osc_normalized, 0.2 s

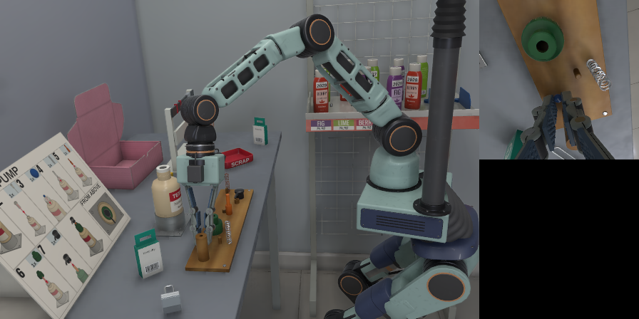R 377 484 45, -6 26 -96, -97 -24 0, 10. Base. Camera -109 1242 574, 42 -83 -37, -90 -42 -7

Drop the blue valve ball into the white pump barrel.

[0.074, -0.043, 0.179, 0.029, 0.007, -0.180, 0.89, 0.000, 0.000, 0.000]
